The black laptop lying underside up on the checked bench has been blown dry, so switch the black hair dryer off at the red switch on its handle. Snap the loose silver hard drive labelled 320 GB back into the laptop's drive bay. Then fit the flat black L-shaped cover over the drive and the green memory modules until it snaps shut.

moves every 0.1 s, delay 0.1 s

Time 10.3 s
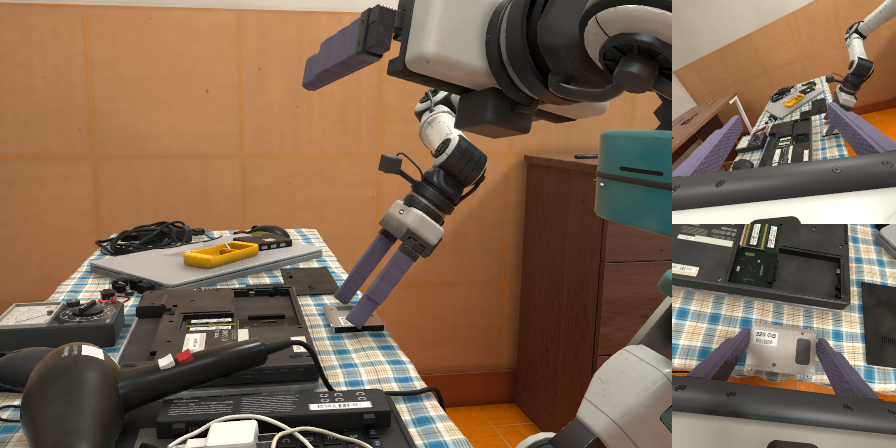C509 R505564471440580491485500599100e551493550 L512490383463512592591523534128e602519326

R498477500e497487504
R487469500e494482502
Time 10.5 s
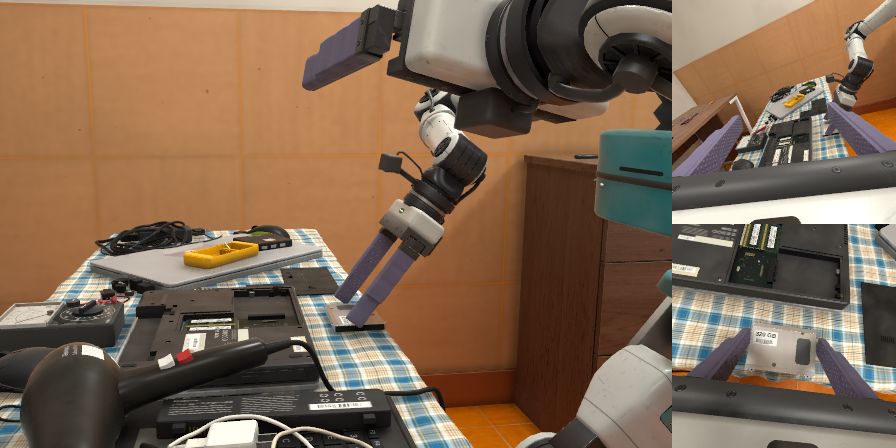C509 R505562471440580491485500599100e551493550 L512490383463512592591523534128e602519326

R475470501e493482501
R462483502e493487498
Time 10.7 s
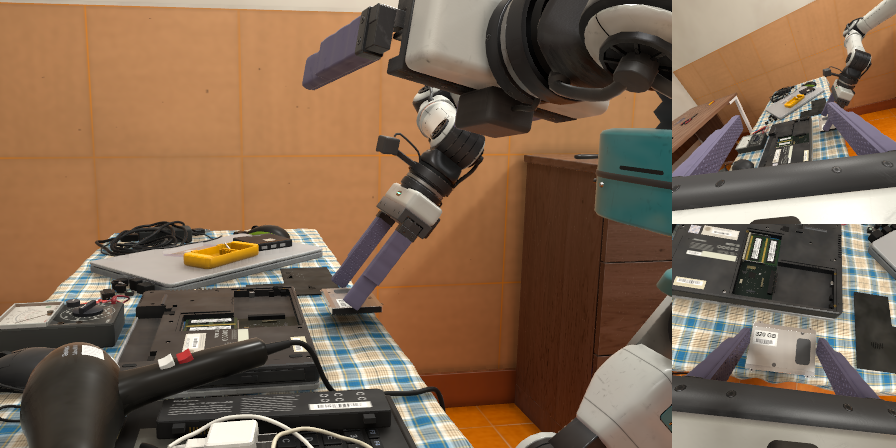C509 R503555471440580491485500599100e550489551 L512490383463512592591523534128e602518326

R453496501e492494493
R453503501e491498490
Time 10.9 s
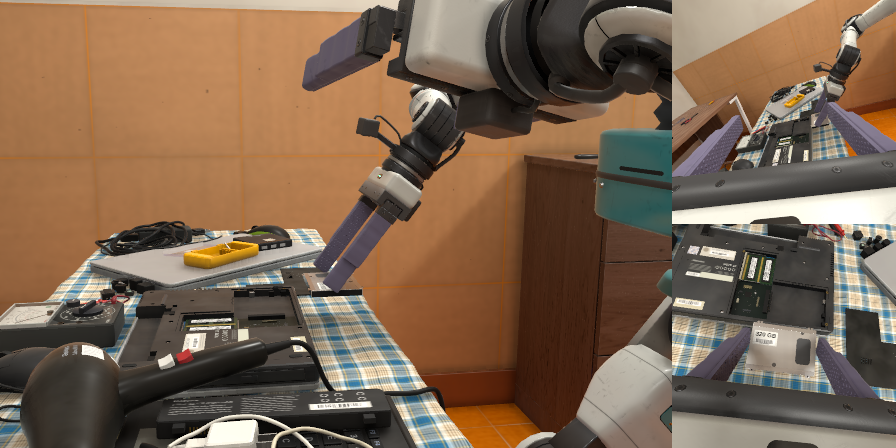C509 R495551471440580491485500599100e548485550 L512490383463512592591523534128e602518326

R458505501e491500489
R465504501e493501491
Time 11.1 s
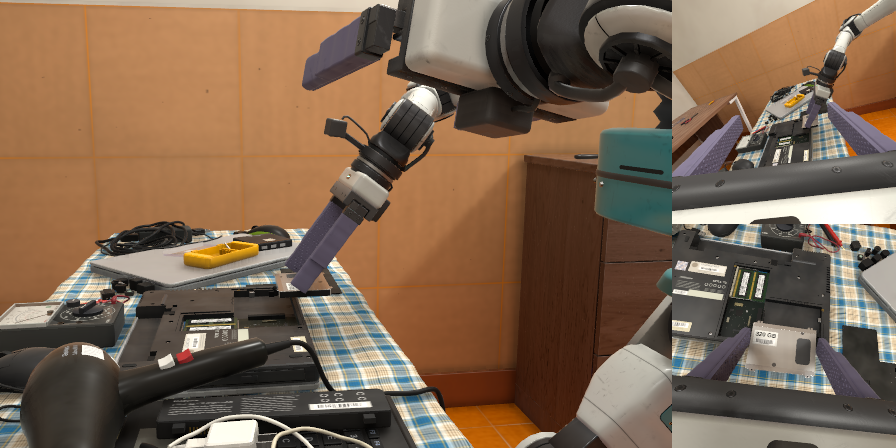C509 R484552472441580491486500599100e546485548 L512490383463512592591523534128e602518326

R473504501e494500492
R485502501
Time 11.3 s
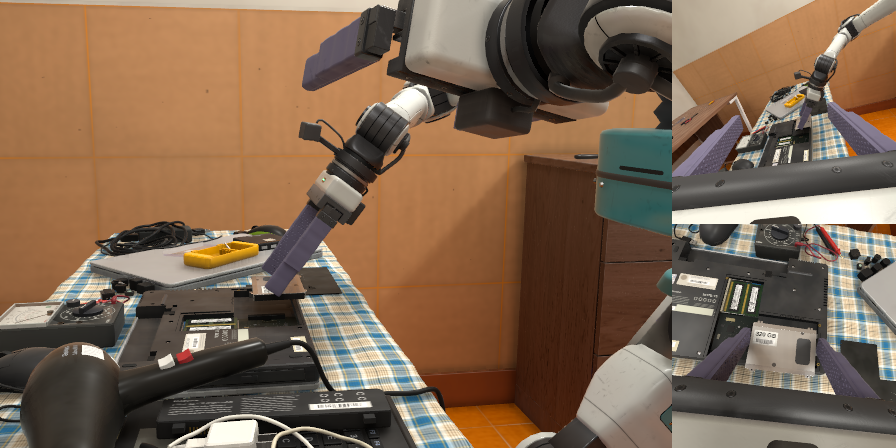C509 R476553472441580491485500599100e544485546 L512490383463512592591523534128e602518326

hold
hold
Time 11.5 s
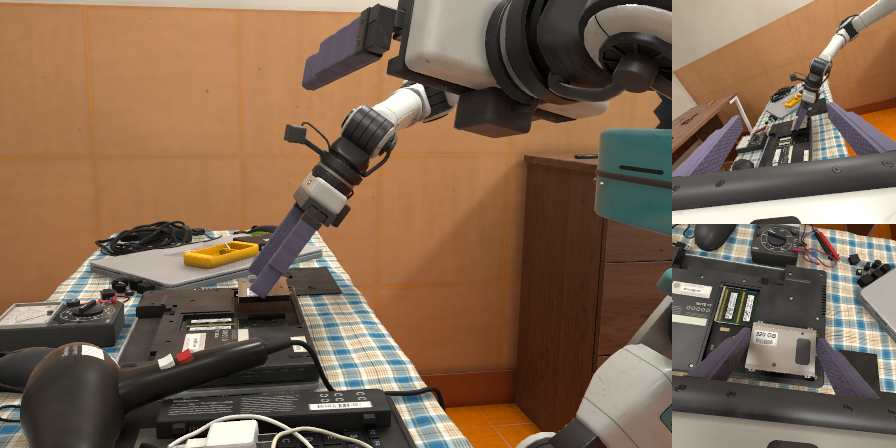C509 R472554472440580491485500599100e543485545 L512490383463512592591523534128e602518326

hold
hold
